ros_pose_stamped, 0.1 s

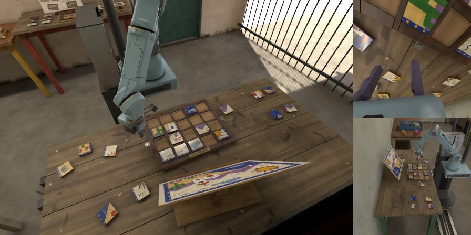R -114 -432 69, -1 0 -100, 64 -77 -1, 62. Base. Camera -113 -899 656, 22 63 -75, 93 -37 -4
pose: {position: {x: -0.1139, y: -0.4322, z: 0.0691}, orientation: {x: -0.940, y: -0.340, z: 0.004, w: 0.003}}
gripper: {position: 0.0622}
base: {forward: 0.0000, left: 0.0000, turn_left: 0.000}

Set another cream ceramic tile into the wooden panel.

pose: {position: {x: -0.1704, y: -0.4291, z: 0.0661}, orientation: {x: -0.884, y: -0.468, z: 0.004, w: 0.002}}
